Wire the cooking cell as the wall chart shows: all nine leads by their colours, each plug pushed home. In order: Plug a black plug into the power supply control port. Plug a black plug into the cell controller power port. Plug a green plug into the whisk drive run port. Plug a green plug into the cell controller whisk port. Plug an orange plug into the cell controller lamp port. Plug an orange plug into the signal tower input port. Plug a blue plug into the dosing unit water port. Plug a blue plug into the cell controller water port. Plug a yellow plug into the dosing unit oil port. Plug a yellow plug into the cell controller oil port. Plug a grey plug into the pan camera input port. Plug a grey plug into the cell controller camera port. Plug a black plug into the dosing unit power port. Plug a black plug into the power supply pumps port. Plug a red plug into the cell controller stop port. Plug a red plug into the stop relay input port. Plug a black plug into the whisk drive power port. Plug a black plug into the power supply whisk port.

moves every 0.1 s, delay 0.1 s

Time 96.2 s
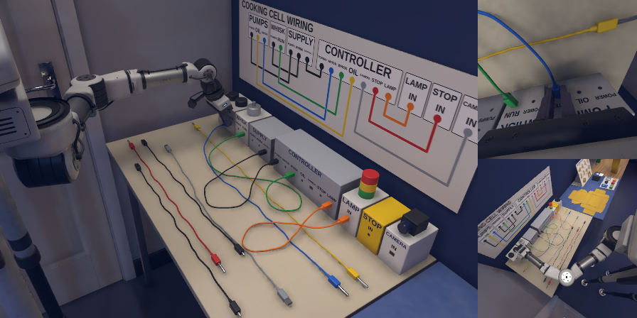C534 R488668561531593519448500585014e393612503

hold
R499499500500500499500
R496489496
R494477490500501500500
R494465478500505500500
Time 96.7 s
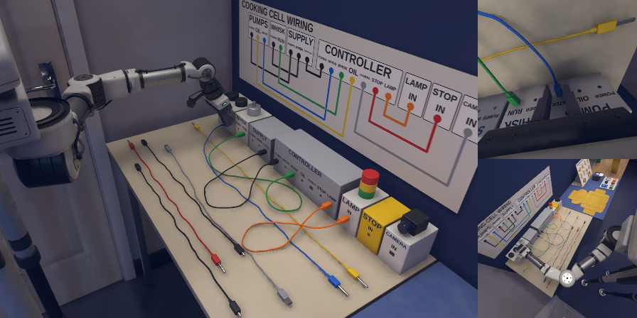C534 R487664558532593519448500586024e391610503

R497463467500509500500
R506472456500512500500e488484498
R515485449499515501500e496489499
R521495445499516501500e502494500
R523500445499516500500e506500501
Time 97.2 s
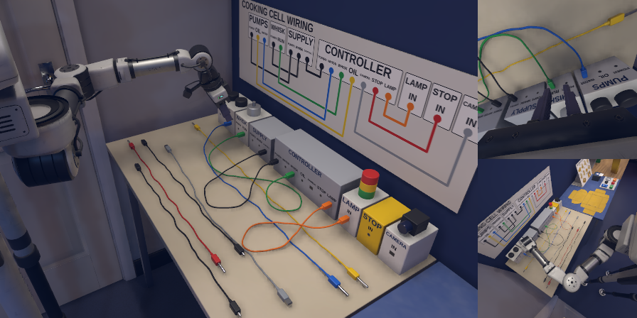C534 R491651536535593512468500595024e386604502

R524501445499515500500e511502502
R524500445500515500500e513500502
R524501445500516500500e516499502
R523501446499516501500
R523499446499516501500
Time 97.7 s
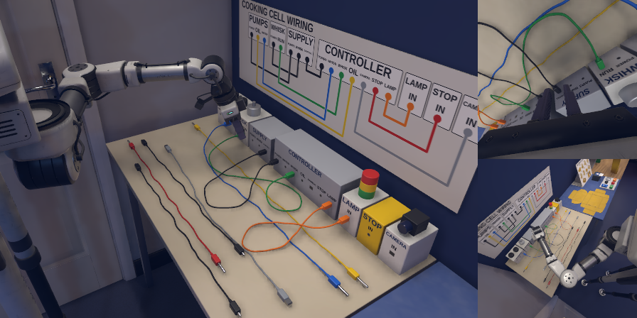C534 R504652507536593502495500600024e393604503

R523500445500516500500e525501502
R524500446500515500500e528498501
R524500446500515500500e532499500
R523501445499516500500e532500499
R523500446499516500500
